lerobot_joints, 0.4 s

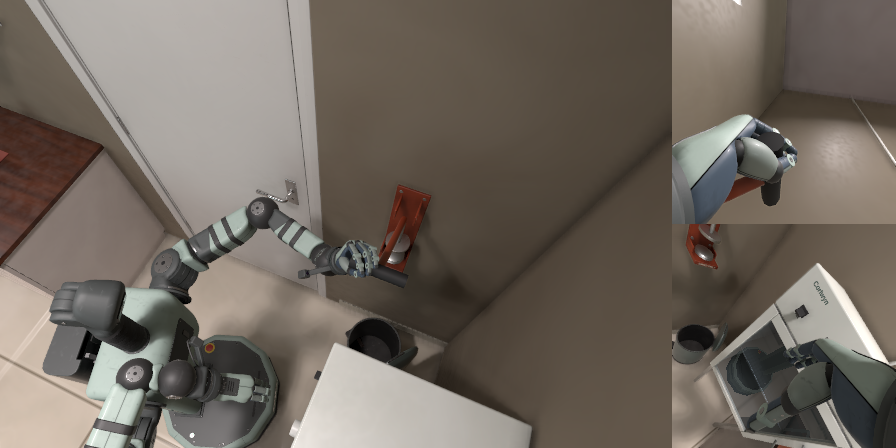R joints 167 29 81 123 79 -35 5, 336 -93 1250, 0 0 -100, 100 0 0, 81, tips 13 -10 103, 18 89 104, 3 90 105, -11 90 102. L joints 110 37 76 81 -56 17 -41, 586 106 1498, 38 -80 46, -20 -56 -81, 0, tips 12 -36 101, 17 -41 103, 2 -40 104, -10 -56 102. Torso joints 750. Camera 549 -208 2261, -3 48 -88, 100 6 0
{"right_j1.pos": 167.0, "right_j2.pos": 28.6, "right_j3.pos": 81.1, "right_j4.pos": 123.3, "right_j5.pos": 79.1, "right_j6.pos": -35.0, "right_j7.pos": 5.4, "right_grip.pos": 100, "right_thumb_x.pos": 12.5, "right_thumb_y.pos": -10.3, "right_thumb_z.pos": 103.3, "right_index_x.pos": 17.8, "right_index_y.pos": 89.0, "right_index_z.pos": 104.3, "right_middle_x.pos": 3.3, "right_middle_y.pos": 89.6, "right_middle_z.pos": 105.3, "right_ring_x.pos": -10.6, "right_ring_y.pos": 89.9, "right_ring_z.pos": 102.2, "left_j1.pos": 110.4, "left_j2.pos": 36.6, "left_j3.pos": 76.1, "left_j4.pos": 81.2, "left_j5.pos": -56.2, "left_j6.pos": 17.3, "left_j7.pos": -41.5, "left_grip.pos": 0, "left_thumb_x.pos": 12.1, "left_thumb_y.pos": -35.6, "left_thumb_z.pos": 101.3, "left_index_x.pos": 17.3, "left_index_y.pos": -41.2, "left_index_z.pos": 103.3, "left_middle_x.pos": 2.2, "left_middle_y.pos": -40.5, "left_middle_z.pos": 104.3, "left_ring_x.pos": -10.1, "left_ring_y.pos": -55.9, "left_ring_z.pos": 101.5, "t1.pos": 749.9}

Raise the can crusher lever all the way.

{"right_j1.pos": 167.0, "right_j2.pos": 28.2, "right_j3.pos": 81.0, "right_j4.pos": 122.7, "right_j5.pos": 79.2, "right_j6.pos": -35.1, "right_j7.pos": 5.0, "right_grip.pos": 100, "right_thumb_x.pos": 12.5, "right_thumb_y.pos": -10.3, "right_thumb_z.pos": 103.3, "right_index_x.pos": 17.8, "right_index_y.pos": 89.0, "right_index_z.pos": 104.3, "right_middle_x.pos": 3.3, "right_middle_y.pos": 89.6, "right_middle_z.pos": 105.3, "right_ring_x.pos": -10.6, "right_ring_y.pos": 89.9, "right_ring_z.pos": 102.2, "left_j1.pos": 112.1, "left_j2.pos": 36.9, "left_j3.pos": 85.2, "left_j4.pos": 72.2, "left_j5.pos": -44.8, "left_j6.pos": 24.5, "left_j7.pos": -27.0, "left_grip.pos": 0, "left_thumb_x.pos": 17.0, "left_thumb_y.pos": -59.1, "left_thumb_z.pos": 88.6, "left_index_x.pos": 16.5, "left_index_y.pos": -28.3, "left_index_z.pos": 96.3, "left_middle_x.pos": 4.5, "left_middle_y.pos": -32.0, "left_middle_z.pos": 99.4, "left_ring_x.pos": -9.8, "left_ring_y.pos": -52.7, "left_ring_z.pos": 100.6, "t1.pos": 748.2}
